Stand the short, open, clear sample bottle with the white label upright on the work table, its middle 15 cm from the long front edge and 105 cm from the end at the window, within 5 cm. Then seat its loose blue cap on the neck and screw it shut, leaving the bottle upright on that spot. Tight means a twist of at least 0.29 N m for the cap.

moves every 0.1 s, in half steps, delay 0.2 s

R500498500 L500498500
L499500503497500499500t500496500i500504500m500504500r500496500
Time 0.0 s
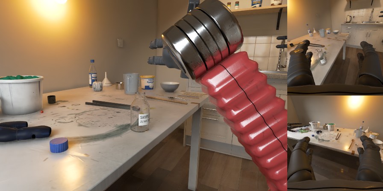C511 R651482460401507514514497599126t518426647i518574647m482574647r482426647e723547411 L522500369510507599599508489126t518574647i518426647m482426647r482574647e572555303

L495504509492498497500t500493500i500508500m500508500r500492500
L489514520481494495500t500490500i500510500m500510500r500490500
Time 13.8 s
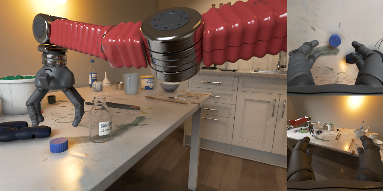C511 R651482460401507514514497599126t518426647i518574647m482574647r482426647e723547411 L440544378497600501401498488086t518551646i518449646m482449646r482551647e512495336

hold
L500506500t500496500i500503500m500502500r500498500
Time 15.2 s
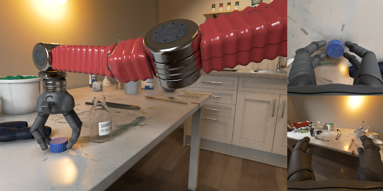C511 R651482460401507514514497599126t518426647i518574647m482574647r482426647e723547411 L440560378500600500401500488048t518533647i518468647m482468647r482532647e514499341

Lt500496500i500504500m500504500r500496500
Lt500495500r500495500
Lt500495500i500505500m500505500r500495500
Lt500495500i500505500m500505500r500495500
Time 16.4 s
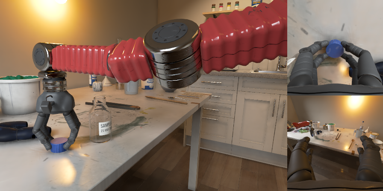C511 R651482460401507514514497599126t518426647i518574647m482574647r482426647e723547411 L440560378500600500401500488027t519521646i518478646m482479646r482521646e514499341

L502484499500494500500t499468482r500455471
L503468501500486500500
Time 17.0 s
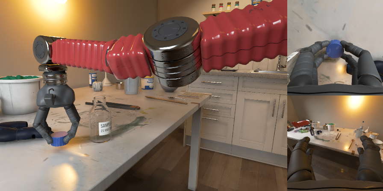C511 R651482460401507514514497599126t518426647i518574647m482574647r482426647e723547411 L441551379500600500404500473024t519519645i518479645m482480645r482520645e513496340

L512390508502442499500
L516392513500438500500e491454504
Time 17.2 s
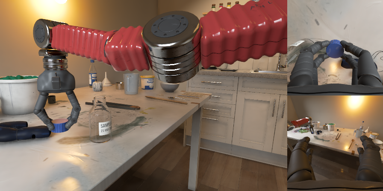C511 R651482460401507514514497599126t518426647i518574647m482574647r482426647e723547411 L442541379500600500411500454024t519519645i518479645m482480645r482520645e512493339

L527412519499434498500e494462496
L539436527499432498500e496476491
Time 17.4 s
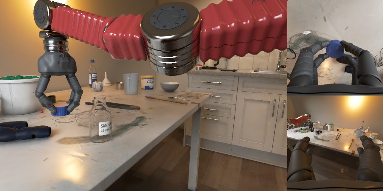C511 R651482460401507514514497599126t518426647i518574647m482574647r482426647e723547411 L443529381500600501423500436024t519519645i518479645m482480645r482520645e511489340

L550462538502430499500e497492482
L557482544502432499500e497494477
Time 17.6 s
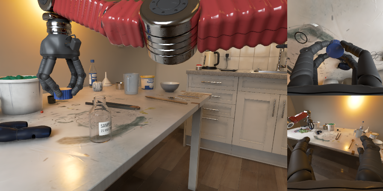C511 R651482460401507514514497599126t518426647i518574647m482574647r482426647e723547411 L447519384500600500447500415024t519519645i518479645m482480645r482520645e511486339

L562496546502436499500e498500479
L559504545502442499500e498500486
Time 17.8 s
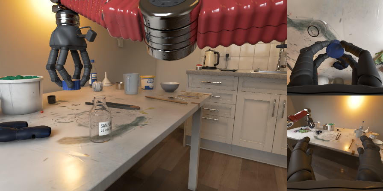C511 R651482460401507514514497599126t518426647i518574647m482574647r482426647e723547411 L452517387499600500463500407024t519519645i518479645m482480645r482520645e510485336

L544506534499458498500e500500496
L528502521501472497500
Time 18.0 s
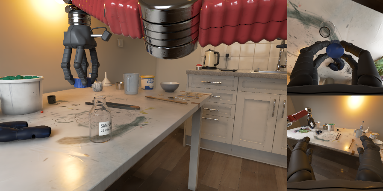C511 R651482460401507514514497599126t518426647i518574647m482574647r482426647e723547411 L458517392499600500485500401024t519519645i518479645m482480645r482520645e510485334

L512500508502486499500
hold
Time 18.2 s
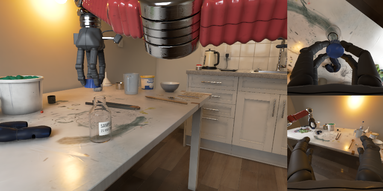C511 R651482460401507514514497599126t518426647i518574647m482574647r482426647e723547411 L463518396500600499499499400024t519519645i518479645m482480645r482520645e510485334

hold
L508510494507496512500
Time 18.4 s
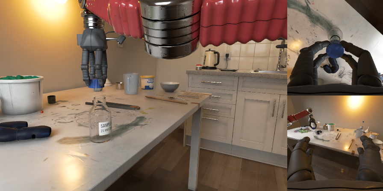C511 R651482460401507514514497599126t518426647i518574647m482574647r482426647e723547411 L463518396500600500503500400024t519519645i518479645m482480645r482520645e510485334

L520522492514490523500
L525524488516486528500
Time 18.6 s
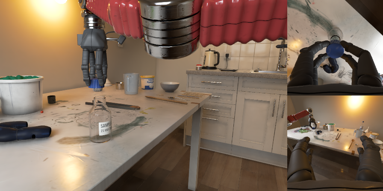C511 R651482460401507514514497599126t518426647i518574647m482574647r482426647e723547411 L463519397499600501504501400024t519519645i518479645m482480645r482520645e510485331

L521522493515488526500t498469483i501546471m501545471r501455472
L514520498511494515500i501546471m501545471r501455472
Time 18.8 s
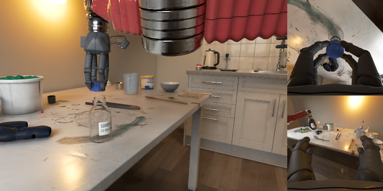C511 R651482460401507514514497599126t518426647i518574647m482574647r482426647e723547411 L466522395486599507509508401024t519519645i518479645m482480645r482520645e510481319

L506514500506498504500i501546471m501545471r501455472
L494506502i501546471m501545471r501455472
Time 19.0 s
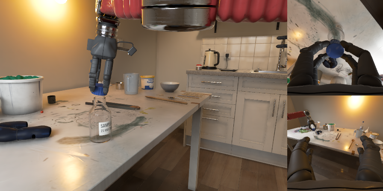C511 R651482460401507514514497599126t518426647i518574647m482574647r482426647e723547411 L467524395479597510511512401025t519519645i518479645m482480645r482520645e511475313

L487504505499500498500i501546471m501545471r501455472
L487504505496500491500i501546471m501545471r501455472
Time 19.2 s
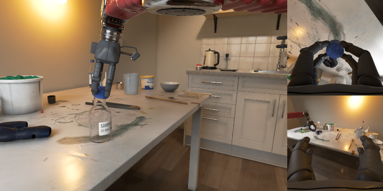C511 R651482460401507514514497599126t518426647i518574647m482574647r482426647e723547411 L467526395478597511511514402025t519519645i518479645m482480645r482520645e511475313

L490504502491500484500i501546471m501545471r501455472
L496508500489500479500i502546471m501545471r502455472e497540551
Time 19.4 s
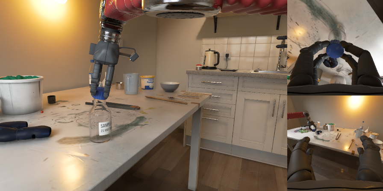C511 R651482460401507514514497599126t518426647i518574647m482574647r482426647e723547411 L466526396480597510512513402025t519519645i518479645m482480645r482520645e510478316

L500510500488500477500i502546471m502545471r502455472e498528553
L500510500490500480500i502546471m502545471r502455472e500524548
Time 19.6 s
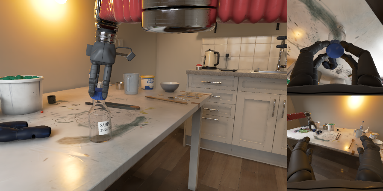C511 R651482460401507514514497599126t518426647i518574647m482574647r482426647e723547411 L465527396487599507512509401025t519519645i518479645m482480645r482520645e510483321

L500512500492500486500i502546471m502545471r502455472
L500512500i502546471m502545471r502455472
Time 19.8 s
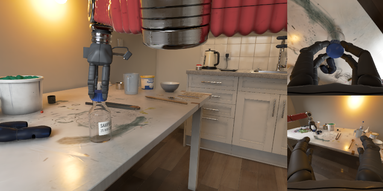C511 R651482460401507514514497599126t518426647i518574647m482574647r482426647e723547411 L466528396496600503513503401025t519519645i518479645m482480645r482520645e510485327

L501510497i502546471m502545471r502455472
Li502546471m502545471r502455472
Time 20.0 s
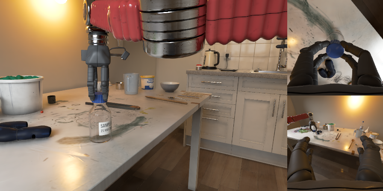C511 R651482460401507514514497599126t518426647i518574647m482574647r482426647e723547411 L466530396500600500513500401025t519519645i518479645m482480645r482520645e510487329

Li502546471m502545471r502455472
Li502546471m502545471r502455472
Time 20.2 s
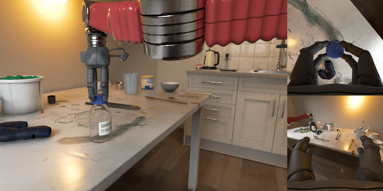C511 R651482460401507514514497599126t518426647i518574647m482574647r482426647e723547411 L466530396500600501513501401025t519519645i518479645m482480645r482520645e510487329

Li502546471m502545471r502455472
L501508497i502546471m502545471r502455472
L499518498i502546471m502545471r502455472
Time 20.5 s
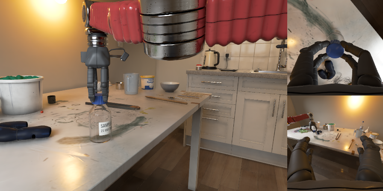C511 R651482460401507514514497599126t518426647i518574647m482574647r482426647e723547411 L466530396500600501513501401025t519519645i518479645m482480645r482520645e510487329

L501528497499506498500i502546471m502545471r502456472
L501530497497528499500t499468482r500455471
L500530500497556499500
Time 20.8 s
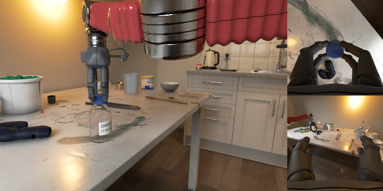C511 R651482460401507514514497599126t518426647i518574647m482574647r482426647e723547411 L466531396500600501512501401024t519519645i518479645m482480645r482520645e510487328

L500530500497580499500
L502530499497598499500
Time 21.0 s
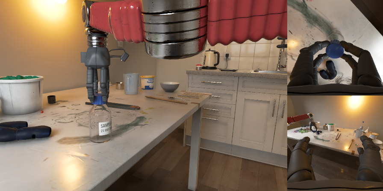C511 R651482460401507514514497599126t518426647i518574647m482574647r482426647e723547411 L466531396499600501494501400024t519519645i518479645m482480645r482520645e510487328

L502530499496608500500
L502528499496608500500
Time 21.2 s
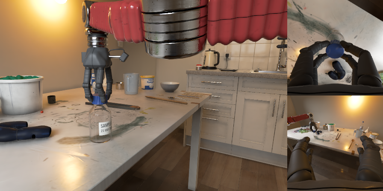C511 R651482460401507514514497599126t518426647i518574647m482574647r482426647e723547411 L466531396500600502469501405024t519519645i518479645m482480645r482520645e510486328

L501528497497610499500
L501528497497608499500
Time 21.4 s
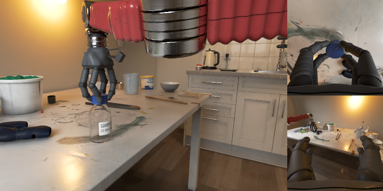C511 R651482460401507514514497599126t518426647i518574647m482574647r482426647e723547411 L466531396500600501428501430024t519519645i518479645m482480645r482520645e510486329

L501528497496606502500
L501528497496608502500
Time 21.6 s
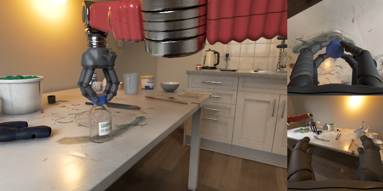C511 R651482460401507514514497599126t518426647i518574647m482574647r482426647e723547411 L466531396500600502412501453024t519519645i518479645m482480645r482520645e510486329

L501528497498606501500
L499528498498608501500
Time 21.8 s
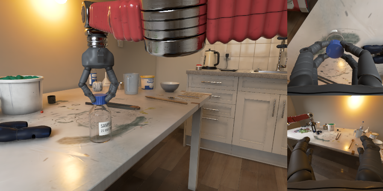C511 R651482460401507514514497599126t518426647i518574647m482574647r482426647e723547411 L466531396500600501400500490024t519519645i518479645m482480645r482520645e510486329

L499528498498608501500
L499526498498608501500
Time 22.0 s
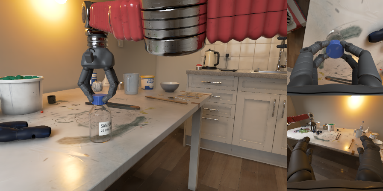C511 R651482460401507514514497599126t518426647i518574647m482574647r482426647e723547411 L466531396500600501404500528024t519519645i518479645m482480645r482520645e510486329

L498526496498606501500
L498526496498608501500
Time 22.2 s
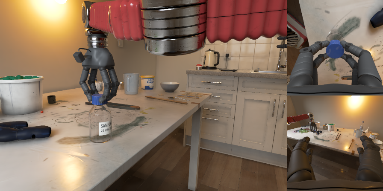C511 R651482460401507514514497599126t518426647i518574647m482574647r482426647e723547411 L466531396500600501422500563024t519519645i518479645m482480645r482520645e510486329

L498526496498606501500
L498526496500608500500
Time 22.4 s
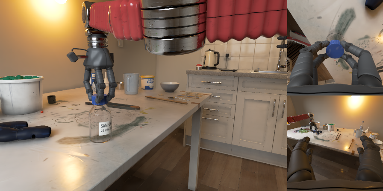C511 R651482460401507514514497599126t518426647i518574647m482574647r482426647e723547411 L466531396500600500451500587024t519519645i518479645m482480645r482520645e510485329

L498526496500608500500
L499526498500608500500
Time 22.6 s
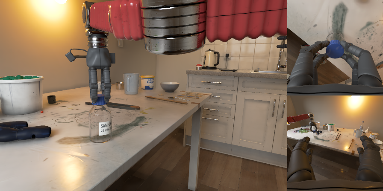C511 R651482460401507514514497599126t518426647i518574647m482574647r482426647e723547411 L466531396500600500497500600024t519519645i518479645m482480645r482520645e510485329

L499526498500608500500
L499524498500604500500
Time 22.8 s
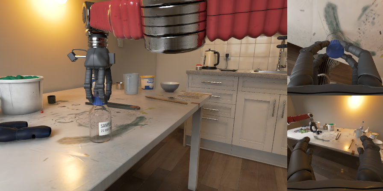C511 R651482460401507514514497599126t518426647i518574647m482574647r482426647e723547411 L466531396500600500526500596024t520519645i518479645m482481645r482520645e510485328

L499524498500592500500
L499524498499574498500
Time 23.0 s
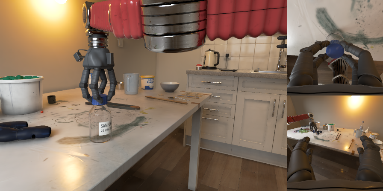C511 R651482460401507514514497599126t518426647i518574647m482574647r482426647e723547411 L466531396499600500567500574024t520519645i518479645m482480645r482520645e510485328

L499524498499544498500
L499524498497518499500
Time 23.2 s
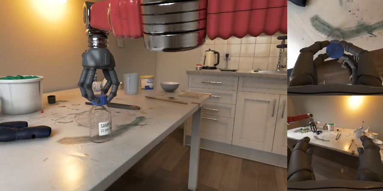C511 R651482460401507514514497599126t518426647i518574647m482574647r482426647e723547411 L466531396499600501582500558024t520519645i518479645m482480645r482520645e510484328

hold
hold
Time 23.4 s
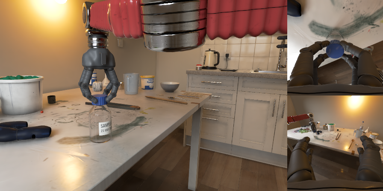C511 R651482460401507514514497599126t518426647i518574647m482574647r482426647e723547411 L466531396500600500588500547024t520519645i518479645m482480645r482520645e510485328

L499514498t499475488i500536481m500536481r500464481
L499504498t500491497i500514496m500513496r500486496
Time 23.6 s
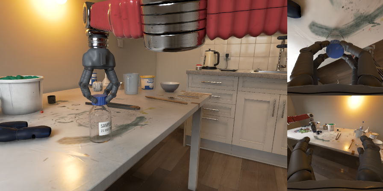C511 R651482460401507514514497599126t518426647i518574647m482574647r482426647e723547411 L466531396499600500589500546024t520519645i518479645m482480645r482520645e510485328

L499500498500500500500t500501500i500500501m500500501r500500501
L499500498r500500499
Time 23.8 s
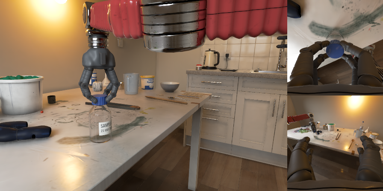C511 R651482460401507514514497599126t518426647i518574647m482574647r482426647e723547411 L466531396500600499589500546026t520520645i518478645m482480645r482521646e510485328

L499500498i500500499m500500499r500499500
Lt500500499i500500499m500500499r500499499
